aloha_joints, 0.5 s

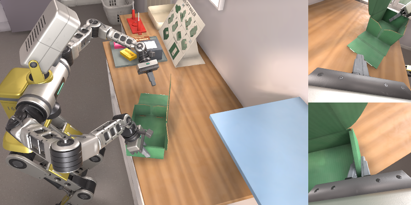R joints 114 37 -123 113 71 -60 -97, 495 -147 832, 47 -1 -88, -1 -100 0, 9. L joints 87 79 -99 98 -40 44 -69, 482 286 850, 40 -72 -56, -87 -49 0, 0. Torso joints 281. Base. Camera 567 -842 1817, -5 71 -70, 100 9 2
[1.510, 1.380, -1.720, 1.713, -0.697, 0.764, -1.211, 0.00, 1.992, 0.638, -2.144, 1.974, 1.246, -1.045, -1.687, 0.08, 0.281, 0.000, 0.000, 0.000]

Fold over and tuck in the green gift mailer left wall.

[1.435, 1.353, -1.724, 1.703, -0.645, 0.703, -1.300, 0.00, 1.978, 0.714, -2.132, 1.993, 1.239, -0.975, -1.702, 0.00, 0.281, 0.000, 0.000, 0.000]
